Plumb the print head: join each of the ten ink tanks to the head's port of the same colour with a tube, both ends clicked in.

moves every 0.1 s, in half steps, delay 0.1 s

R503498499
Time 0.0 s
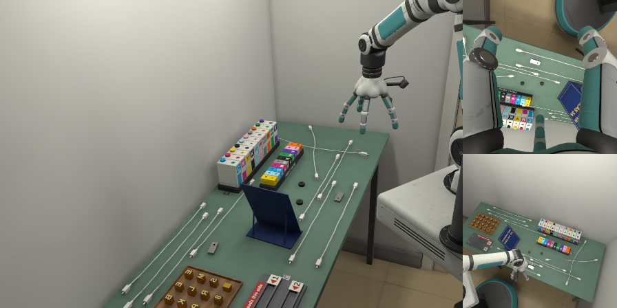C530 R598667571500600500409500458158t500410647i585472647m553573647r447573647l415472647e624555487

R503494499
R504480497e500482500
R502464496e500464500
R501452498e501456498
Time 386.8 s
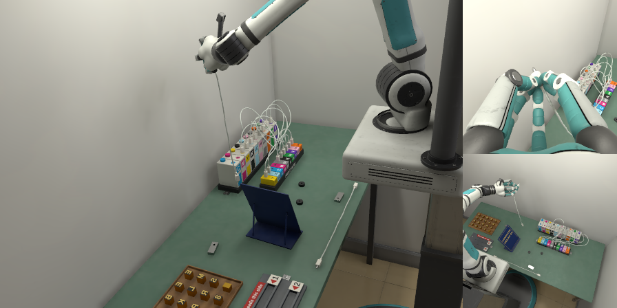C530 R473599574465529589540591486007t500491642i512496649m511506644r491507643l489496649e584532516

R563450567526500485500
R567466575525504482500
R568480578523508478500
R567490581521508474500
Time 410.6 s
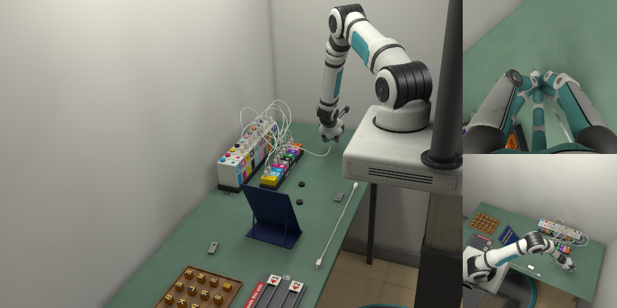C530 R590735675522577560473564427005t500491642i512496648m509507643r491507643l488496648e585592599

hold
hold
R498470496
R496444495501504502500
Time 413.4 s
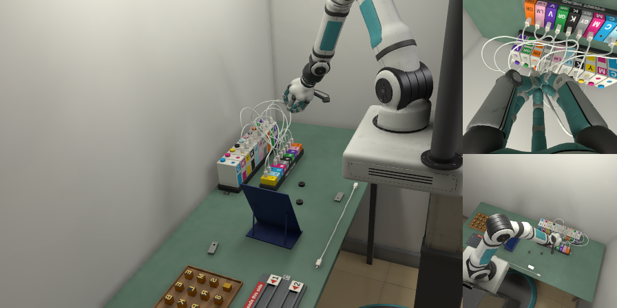C530 R542682647463581544409476467005t500491642i512496648m509507643r491507643l488496648e585547565

R459502471488520526500
R461504470488522526500
R461504470488524526500
R459504469490522525500
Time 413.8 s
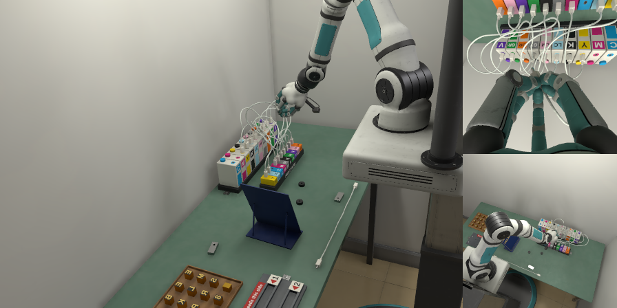C530 R531683640453576544412453487005t500491642i512496648m509507643r491507643l488496648e582548564

R459504469489522523500
R456506468489524523500
R452508465490524525500
R451510463489524523500
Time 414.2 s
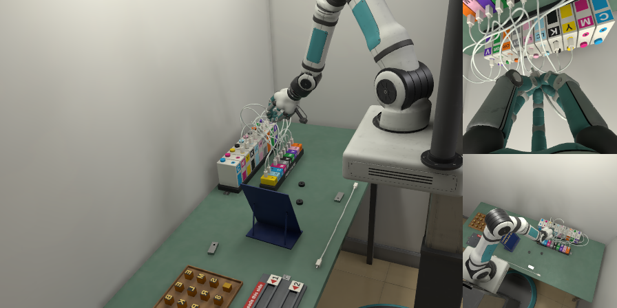C530 R521684633448571547422438507005t500491642i512496648m509507643r491507643l488496648e577549563

R448512461489524523500
R444516458489524523500
R439522456491526522500
R434526454491526522500
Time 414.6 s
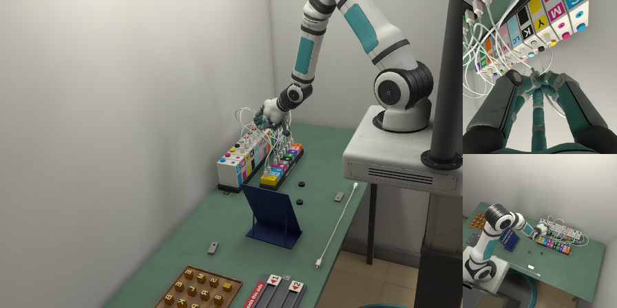C530 R508688625445566552437427527005t500491642i512496648m509507643r491507643l488496648e568552562

R433542452492528521500
R436556458493530519500
R443566483497530517500
R452566510500528513500
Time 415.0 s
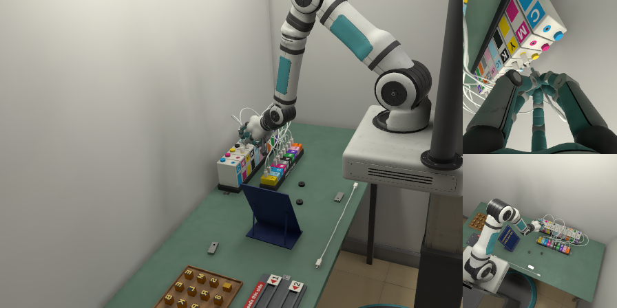C530 R493698616448561560456421543005t500491642i512496648m509507643r491507643l488496648e551561559

R466554525500518509500
R476536529
R490516520
hold
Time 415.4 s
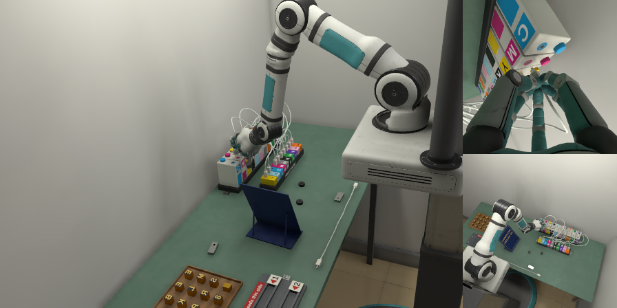C530 R485709621452558566466419547005t500491642i512496648m509507643r491507643l488496648e541575561

hold
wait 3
R503498501
hold
R503498501
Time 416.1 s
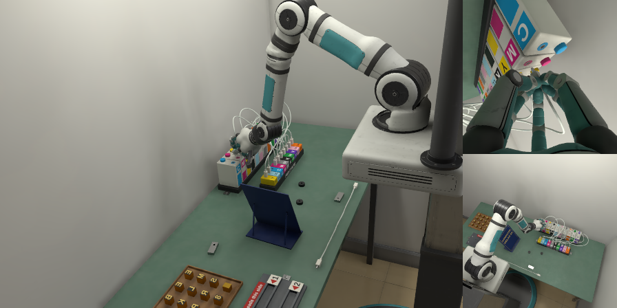C530 R485709621452558566466419547005t500491642i512496648m509507643r491507643l488496648e540576562

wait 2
R504506498503500501500
R507514497504500503500
R505516497504500503500
R504514500
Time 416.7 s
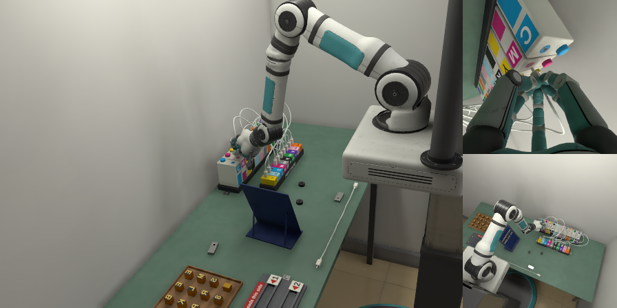C530 R486711621452557566466418546005t500491642i512496648m509507643r491507643l488496648e540577562

R505512497504500503500
R505514497
R506514499
Rr510490492
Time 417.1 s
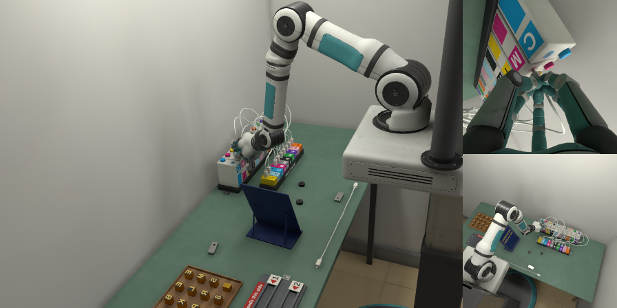C530 R486713621450554568468416543004t500492642i512497648m508508643r491508644l488497648e538580563

hold
hold
R505516497500500500500t500509494i468509476m485483485r515483485l531509477
R507524497503500501500t500511492i466510473m483480482r517481482l534510473
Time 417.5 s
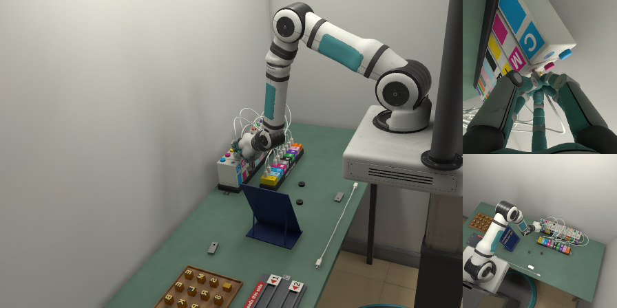C530 R486713621450554568468416543004t500493641i512498648m508508643r491508644l488497648e538581563

R509528496t500511492i465510472m483480481r517480481l534509472
R509530496500500500500t500509494
R511534495499500498500t500506497
R509530496499500498500t500504498
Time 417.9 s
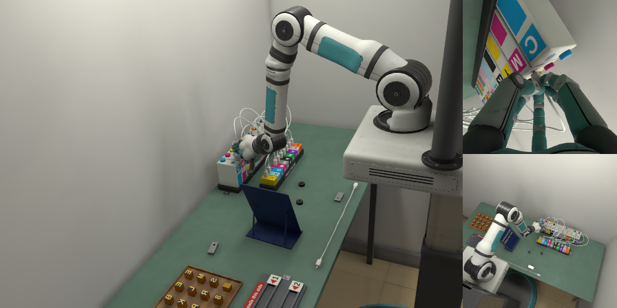C530 R486715620449550570471413540000t500500637i512498648m508509644r492508644l489498648e537584564

Rm483479480r517479480
Ri465509471m483478480r518478480l535508472
hold
hold
R508516498487500491500t500503498i464509471
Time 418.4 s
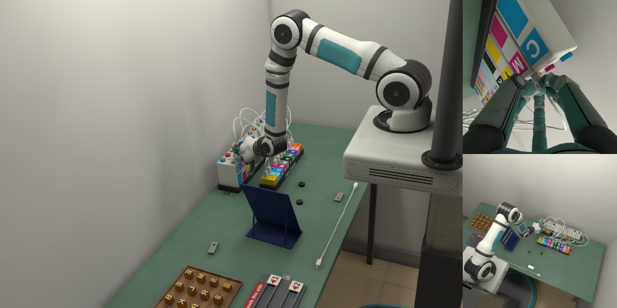C530 R486715621448547571472412538001t500501636i511499648m508509644r492509644l489499648e536586564

R504504503482500486500
R499496507486500489500
R496490511i465509471r517478480
R495490509t500499501i473507480m487485487r513485487l526507480
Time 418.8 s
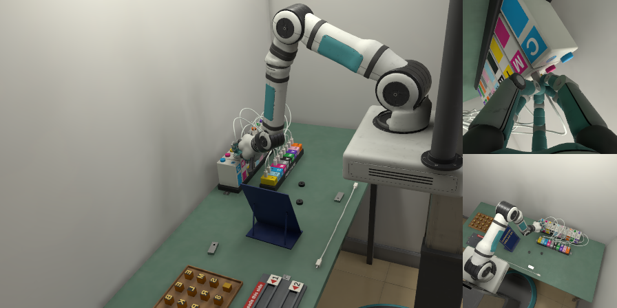C530 R486714621451555567467417544000t500500637i511498648m508508644r492508644l489498648e538581563

Rt500490506i491502492m496497497r504497497l508502492
Rt500483509i505497497m502507502r497507502l495498498
Rt500481510i507497498m503509503r496509503l493498498
R500496504t500482509i507498499m504510504r496510504l494498499
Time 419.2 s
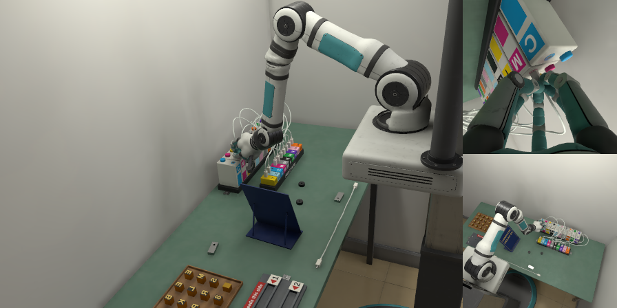C530 R486714621451557566466418546002t500494640i513496647m508507643r492507643l487495647e539580563

R502496504t500488504i504499500m503509503r498509503l496499500
R510490493t500493502m501503501r499503501
R518480478t500495501i501500501m501501500l498499501
R527468463t500501499i502499500r499500499l497499500
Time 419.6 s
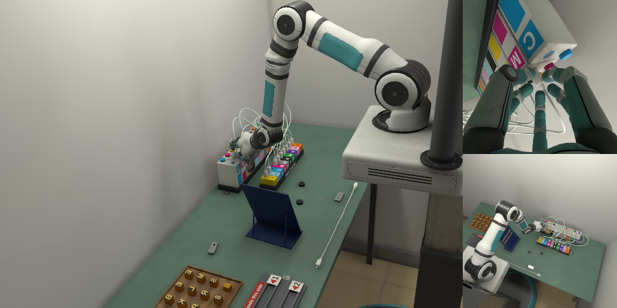C530 R486713621451557567466418546029t500475648i519494646m512518647r488518647l482494646e539579563

R533464458t500503498
R524476471t500504498i502500500l499500500
R509492491
hold
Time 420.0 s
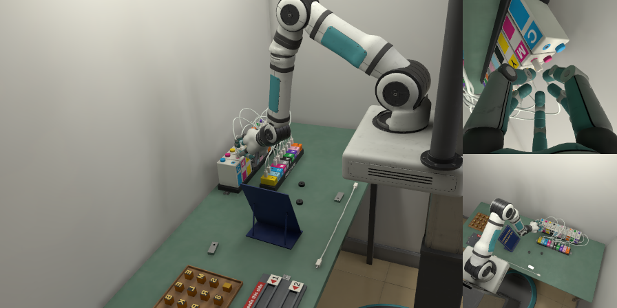C530 R491706614451556567467417545028t500477647i520493646m512517647r487518646l479493646e541572559

hold
hold
hold
R514468493
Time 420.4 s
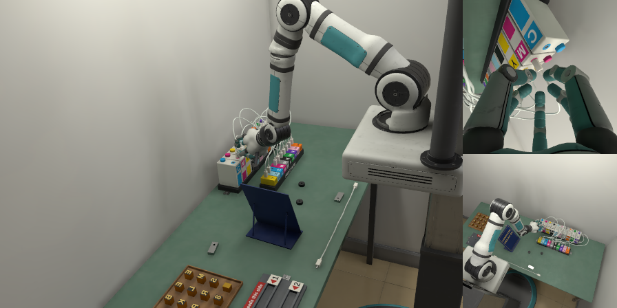C530 R491707614451557567466418545027t500478647i521494646m512517647r487518646l479493646e541572559

R525440488
R529430486
R529432486
R527432487
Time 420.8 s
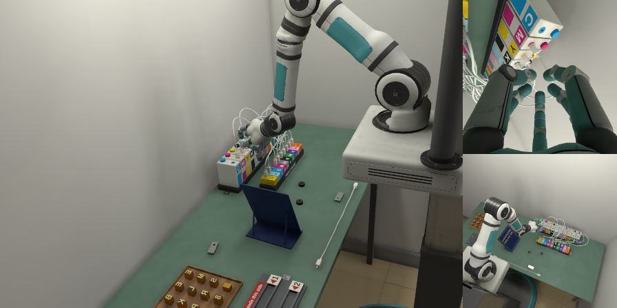C530 R496694611451556567466417545027t500478647i521494646m512517647r487518646l479493646e547562555

R525436488
R517460494
hold
hold
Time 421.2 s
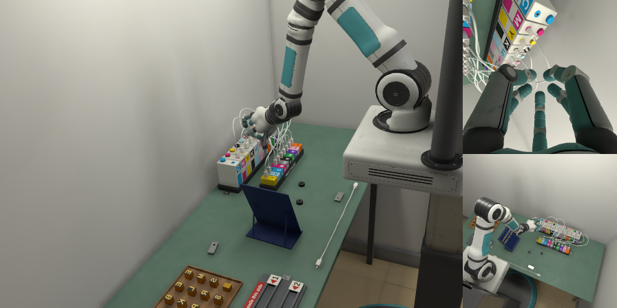C530 R500684609451557566466418546027t500478647i521494646m512517647r487518646l479493646e556551549

hold
B499500500
R504498498 B491500500
B476500499
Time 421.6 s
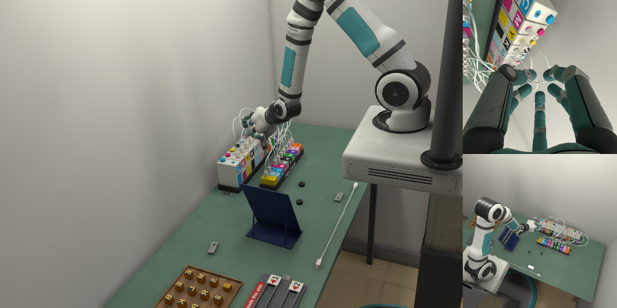C530 R500684609451557567466418546027t500478647i521494646m512517647r487518646l479493646e556551549

B461500499
B452501498
B451501498
B457500499
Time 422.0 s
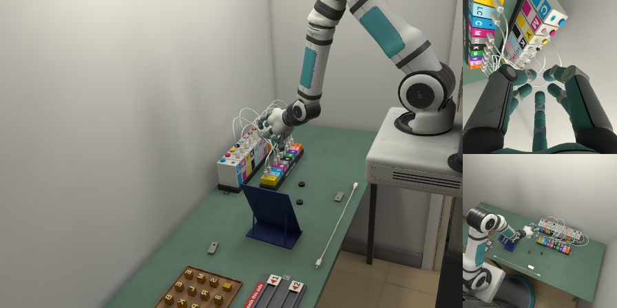C530 R517683601452556567467417546027t500478647i521494646m512517647r487518646l479493646e570551542

B471500499
B488500499
hold
hold
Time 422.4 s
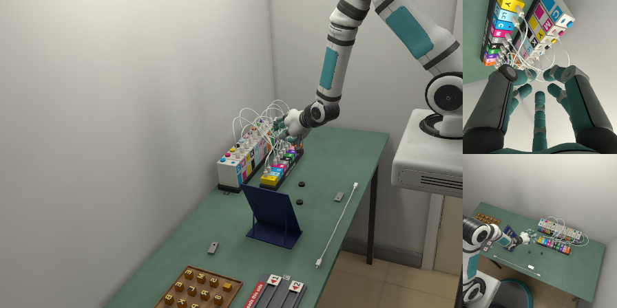C530 R527684596452556567467417546027t500478647i521494646m512517647r487518646l479493646e582552536

hold
hold
hold
hold
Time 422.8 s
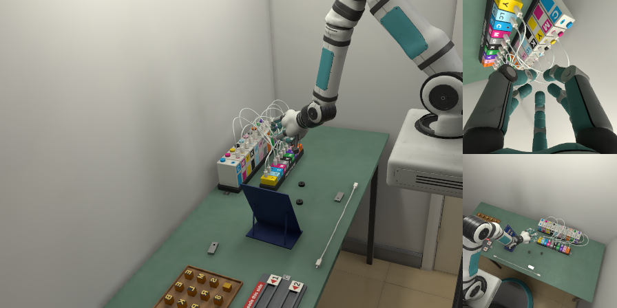C530 R526684597452557567467418546027t500478647i521494646m512517647r487518646l479493646e581551537

hold
hold
R510500475497500499500
R519504448492502497500
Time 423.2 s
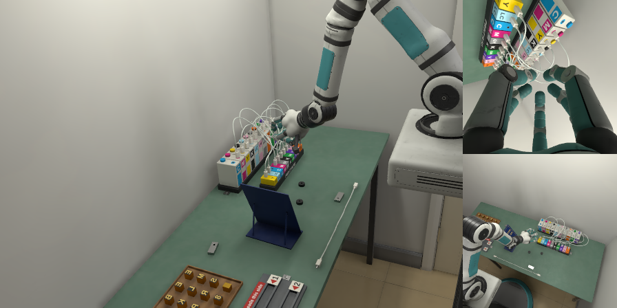C530 R526684596452557567467418546027t500478647i521494646m512517647r487518646l479493646e581552537

R523512433483506493500
R524524431474510488500
R521528434470514488500
R520528441469514491500
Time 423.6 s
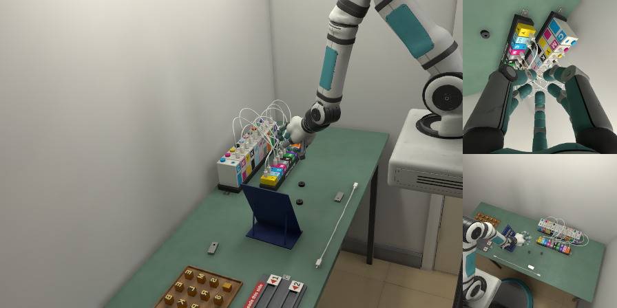C530 R531689581460569560465428559027t500478647i521494646m512517647r487518646l479493646e582548530

R520526446468514493500
R519524448469516495500
R518520454469518495500
R517520456469518495500
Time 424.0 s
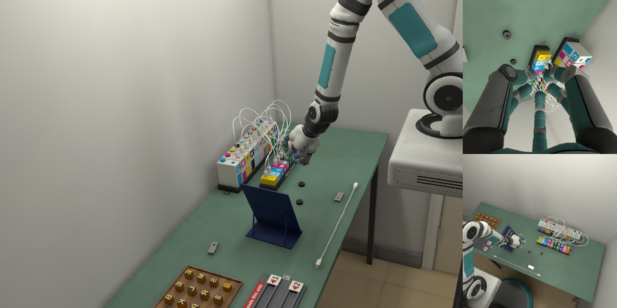C530 R535694570469582548469443576027t500478647i521494646m512517647r487518646l479493646e583546525

R517520456470516497500
R517520456470514497500
R518522455468512498500
R518524454465508497500
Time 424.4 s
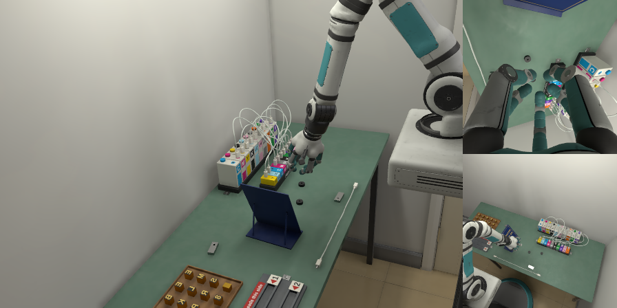C530 R538700558477593529479467592027t500478647i521494646m512517647r487518646l479493646e583545525

R519524453464506495500
R519524453464504495500
R519524453464506495500
R519524453465508497500
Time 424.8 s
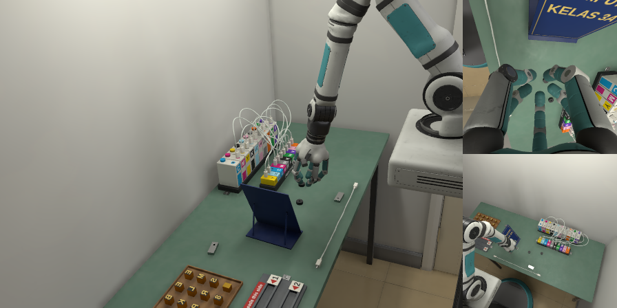C530 R542706546481598504483493598027t500478647i521494646m512517647r487518646l479493646e582547528

R517522458468512498500
R517518463470516497500
R517518465470520497500
R515518466472522498500
